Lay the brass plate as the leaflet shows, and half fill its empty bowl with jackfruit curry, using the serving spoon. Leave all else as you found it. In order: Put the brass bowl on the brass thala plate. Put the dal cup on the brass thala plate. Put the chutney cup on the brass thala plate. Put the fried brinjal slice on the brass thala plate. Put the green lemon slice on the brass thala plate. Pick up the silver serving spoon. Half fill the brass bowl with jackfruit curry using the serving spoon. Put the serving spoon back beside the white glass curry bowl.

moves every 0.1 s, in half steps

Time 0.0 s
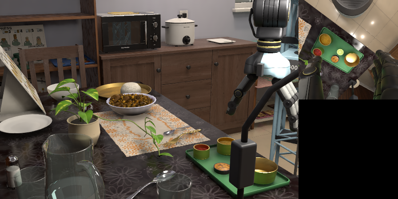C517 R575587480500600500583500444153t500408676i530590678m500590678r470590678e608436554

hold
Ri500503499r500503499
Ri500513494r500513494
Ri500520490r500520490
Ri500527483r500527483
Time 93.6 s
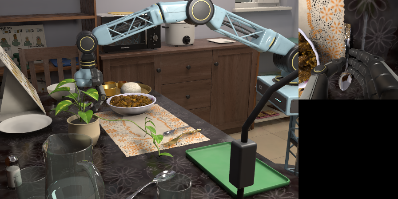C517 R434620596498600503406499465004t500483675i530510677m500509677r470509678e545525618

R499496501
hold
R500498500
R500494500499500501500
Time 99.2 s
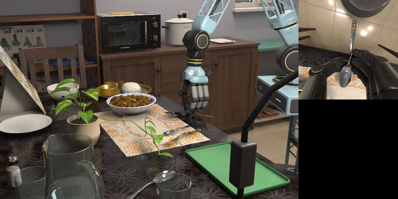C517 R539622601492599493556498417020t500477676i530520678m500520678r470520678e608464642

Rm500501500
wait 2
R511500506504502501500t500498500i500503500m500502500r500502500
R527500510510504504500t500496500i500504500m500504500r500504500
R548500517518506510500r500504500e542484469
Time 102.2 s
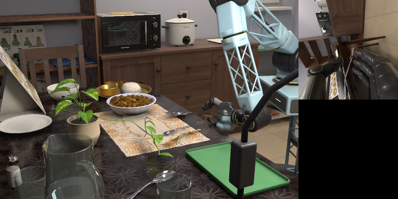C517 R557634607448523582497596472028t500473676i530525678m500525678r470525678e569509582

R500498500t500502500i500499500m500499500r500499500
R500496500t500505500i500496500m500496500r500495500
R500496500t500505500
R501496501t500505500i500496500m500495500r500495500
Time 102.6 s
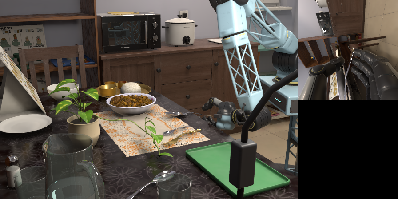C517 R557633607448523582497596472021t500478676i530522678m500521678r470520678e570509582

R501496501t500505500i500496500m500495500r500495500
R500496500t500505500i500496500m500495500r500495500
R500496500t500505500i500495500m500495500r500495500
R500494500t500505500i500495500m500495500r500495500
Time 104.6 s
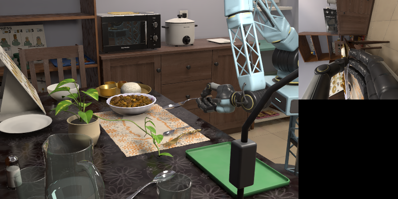C517 R555612609447521583510598482000t500490675i530509677m500509677r470509678e578493592

R479382519521492476500
R475386520522494474500
R462388530524492473500
R445392544528490469500
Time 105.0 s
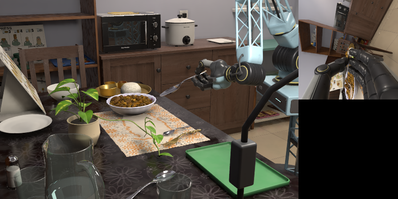C517 R548588615447518583530595499000t500490675i530509677m500509677r470509678e596474608

R428404558531488466500
R416418566531488466500
R407430568531488466500
R403434564531488466500
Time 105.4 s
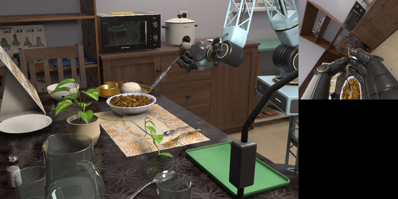C517 R530570629445514582553582522000t500490675i530509677m500509677r470509678e608465621

R406442556530488467500
R413452549527488470500
R432466534520490477500
R455480523513492484500e496500518
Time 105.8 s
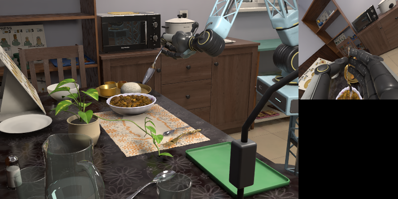C517 R514561638443512581566565538000t500490675i530509677m500509677r470509678e611463627

R476492510507494493500e494502511
hold
hold
hold
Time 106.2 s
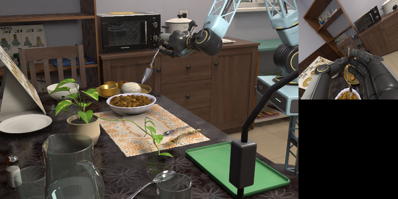C517 R512560638441511580567562540000t500490675i530509677m500509677r470509678e611464628

hold
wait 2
R500502500
hold
hold
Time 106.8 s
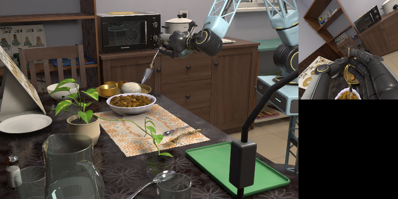C517 R512560638441511580567562540000t500490675i530509677m500509677r470509678e610464628

R500498500
hold
R499504499
R497516500
R493532499
R489550497i500488495r500483492
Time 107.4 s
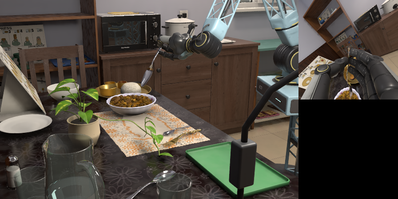C517 R511564638441511580567563540000t500490675i530509677m500509677r470509678e607465628

R487560496497500503500
R491556497494500506500
R497546497492500509500
R500542500489500511500
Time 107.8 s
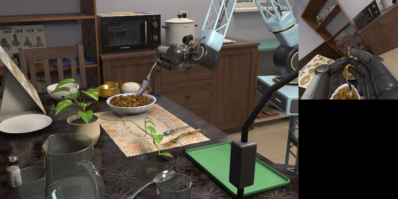C517 R509575637441512580564566538000t500490675i530510677m500509677r470509678e596471626

R501544501489500514500
R503546503486500517500
R503548503483500520500e462524502
R503546503482500521500
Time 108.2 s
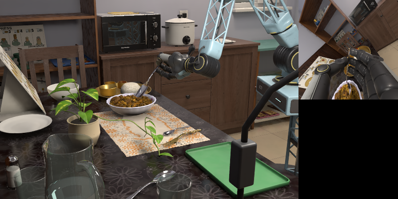C517 R509585638439512578555577531000t500490675i530510677m500509677r470508677e589475625

R501546501482500521500
R500544497483500523500
R497542497483500523500
R493542496483500520500
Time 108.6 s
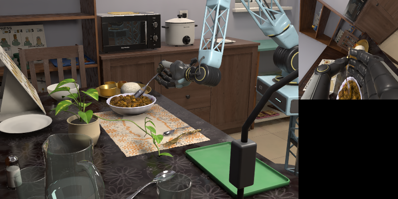C517 R509594638437512577541589520000t500490675i530510677m500509677r470508677e581481624

R491540494483500520500
R489540492483500520500
R489538489485500518500e463532500
R489534489485498518500
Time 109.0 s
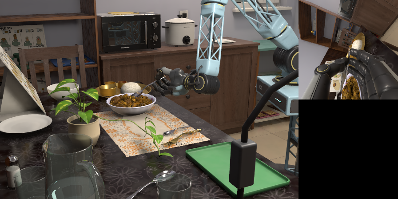C517 R507603636436512576528596509000t500490675i530510677m500509677r470508677e573488622

R489528492485498518500
R491520494486500517500
R499510499486500517500
R504500504485500518500
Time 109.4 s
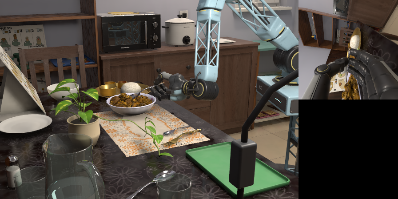C517 R505607635434511574515599498000t500490675i530510677m500509677r470508677e568492622

R513486507485500518500
R518470507487500516500
R523460506493500510500
R520462503
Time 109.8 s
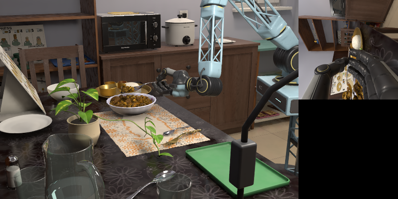C517 R509602636433510573504599490000t500490675i530510677m500509677r470508678e573488624

R521474493499500501500
R528486474e511490491
R521494476
R486500517
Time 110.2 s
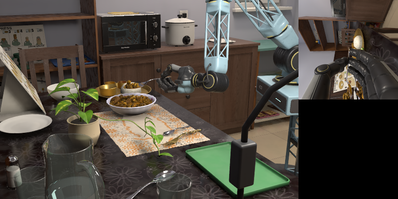C517 R514598632432511573504599489000t500490675i530510677m500509677r470508678e576484623

R472500537
R504500499
R525498469
R497498500
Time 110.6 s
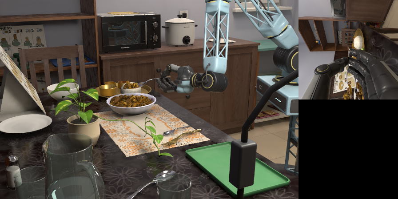C517 R513598633432510573504599489000t500490675i530510677m500509677r470508678e577484622

R472500537
R487500518e496502516
R513500484
R513500484
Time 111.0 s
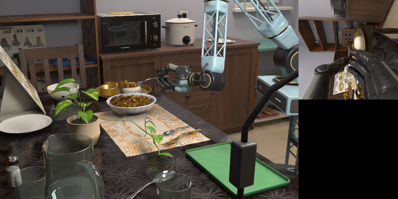C517 R511598635433510573504599489000t500490675i530510677m500509677r470509678e576485624

hold
hold
hold
hold
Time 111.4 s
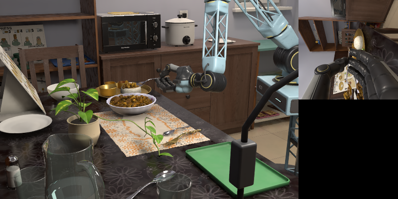C517 R512599635433510573504599490000t500490675i530510677m500509677r470509678e576485624

hold
R496504507494500500500
R493508516489502503500
R487516530487504507500
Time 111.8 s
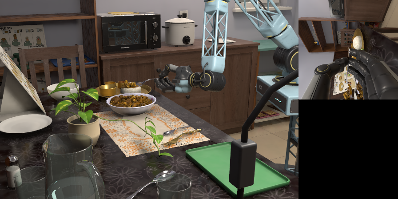C517 R511600636433513573503599486000t500490675i530510677m500509677r470508678e576484626

R482524538489504511500
R475528554489506514500
R469526562490508516500
R464520574494510514500e469526537
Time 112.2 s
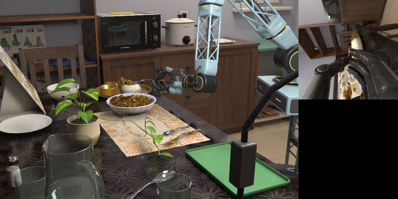C517 R506605647435512575493597479000t500490675i530510677m500509677r470509678e571489630

R458514582499512510500e472526540
R455504588503512506500e480518540
R457500587503512503500e486514537
R457498587504514501500e486516534
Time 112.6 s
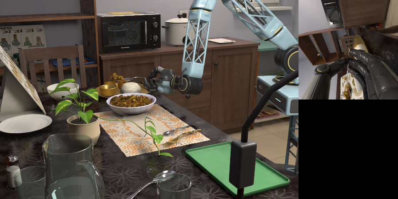C517 R497606665442508581486597481000t500490675i530510677m500509677r470509678e566493638

R458498582506514503500e485516533
R462498572504510501500
R466498562503508500500
R476494550504508496500
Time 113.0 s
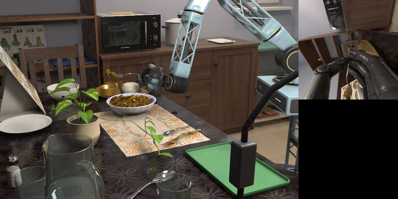C517 R489606681449505586484598485000t500490675i530510677m500509677r470508678e563497644

R483494534504506490500
R493492521504504482500
R496490513504502476500
R499484504504500473500
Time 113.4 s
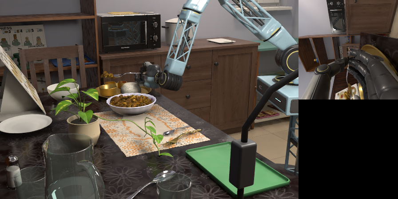C517 R486605687453508588496599489000t500490675i530510677m500509677r470509678e564495645

R497474500507500473500e524476501
R497466497510500470500e524476498
R491460497514500469500e524474493
R490460496513500470500e521478490
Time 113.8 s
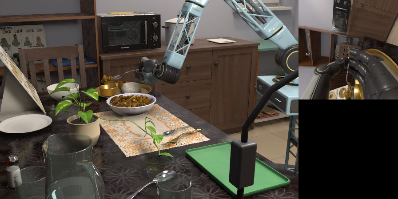C517 R485598686456511589518598497000t500490675i530510677m500509677r470509678e569490644

R489464494511500474500
R490472496508500483500t500525486i500489495m500484493
R493482496506500489500
hold
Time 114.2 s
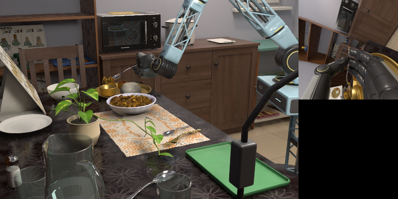C517 R483593686458512590533594503000t500490675i530510677m500509677r470508678e572487643

hold
hold
R496490499503500494500
R493480496506500486500
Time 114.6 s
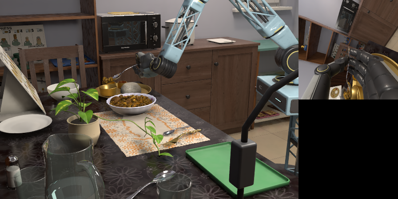C517 R483592685458512590535594504000t500490675i530510677m500509677r470508678e572487642

R487468493510500476500
R480462492513500470500
R474460489515500467500
R472460486517500466500
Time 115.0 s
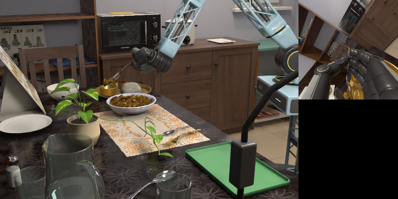C517 R479584684460512591554584512000t500490675i530510677m500509677r470508678e575485640

R472462486517500466500e501500493
R469462486515500467500e497502494
R466466486515500467500e494506492
R462468482517500466500e490510487
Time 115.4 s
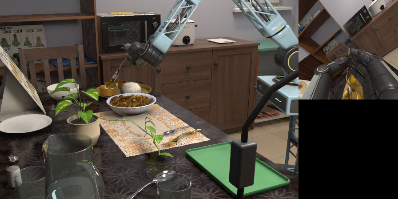C517 R473577681464511592573565520000t500490675i530510677m500509677r470508678e574485638

R459470482517500466500e486514486
R456470482517500466500e482514485
R452474480517498466500e477518486
R449476478515498467500
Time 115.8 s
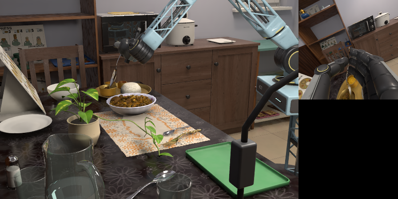C517 R463570677467509594587541527000t500490675i530510677m500509677r470508677e571488635

R448480476515500467500
R448482476517500466500
R445484476517498466500
R448486476517498469500
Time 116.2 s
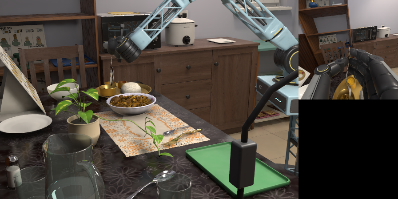C517 R452566672469507595594515530000t500490675i530510677m500509677r470508677e564495631

R457492480514498474500
R469496486510498482500
R484496493
Re497504506
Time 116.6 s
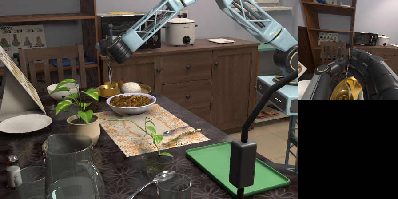C517 R445565668470504595595499531000t500490675i530510677m500509677r470508677e560500628

hold
hold
R500498500501500499500
hold
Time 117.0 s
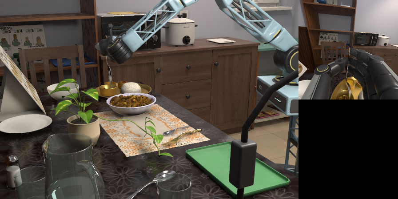C517 R445565668469504595595499531000t500490675i530510677m500509677r470508677e560500629

R504494501499500501500
R511480500499498504500
R527462496494496509500
R547448490490494513500
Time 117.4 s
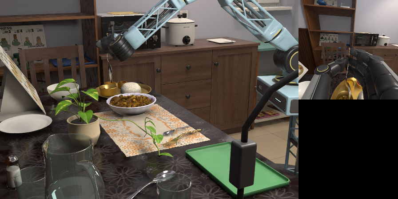C517 R448561668468505595595502532000t500490675i530510677m500509677r470508677e564496629

R571450477487492518500
R589466461487490521500e581426504
R606486444485490524500e585430499
R621498434483490526500e589434492
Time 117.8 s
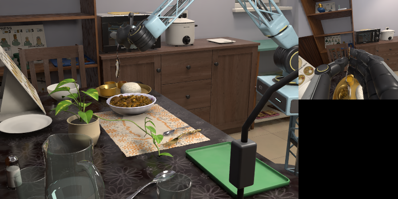C517 R465554661459508591590520538000t500490675i530510677m500509677r470508677e581480630

R630504429482490527500e590440488
R633510429482490527500e588446488
R628514430480490526500
R625516430480492526500
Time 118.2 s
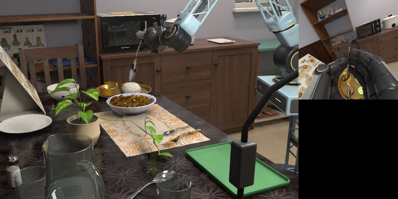C517 R492556646449510585580542543000t500490675i530510677m500509677r470508677e600468627

R611516439483492523500
R592516447486494520500
R569514461490496516500
R545510471493498510500
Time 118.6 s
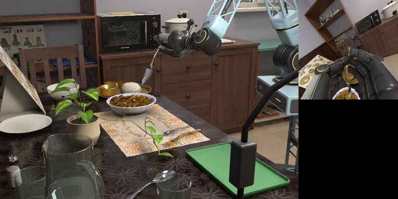C517 R512559634442510581569558543000t500490675i530510677m500509677r470508677e611464625

R524506484496500504500
R508504494
R501502499
hold
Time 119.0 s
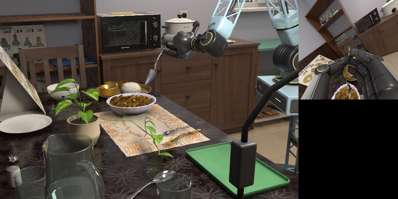C517 R516560632441511580568560542000t500490675i530510677m500509677r470508677e612463624

hold
R499514499499500501500
R497530497497500503500
R496550496494500503500
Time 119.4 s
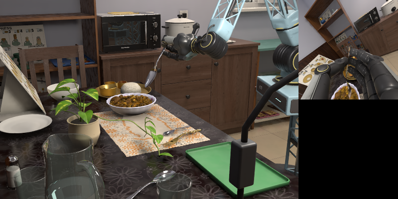C517 R515563632441511580568561541000t500490675i530510677m500509677r470508677e609465623

R496562496493500504500
R497560497494500506500e446526492
R497552497493498507500
R500544500490498510500
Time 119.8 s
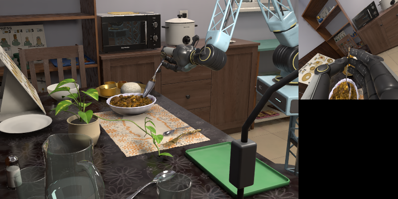C517 R515575631441512580565565539000t500490675i530510677m500509677r470508677e599470621

R501544501489500514500
R503548503486500517500
R503548503485500518500
R504546501483500520500
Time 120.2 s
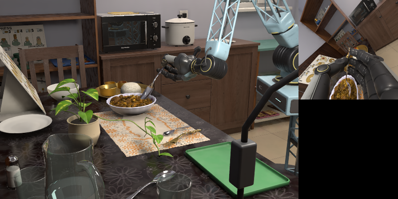C517 R515585632439512578556576532000t500490675i530510677m500509677r470508677e591474619

R501548501482500521500
R500546500480500523500
R497544497480500523500
R494544494482500521500e459532496
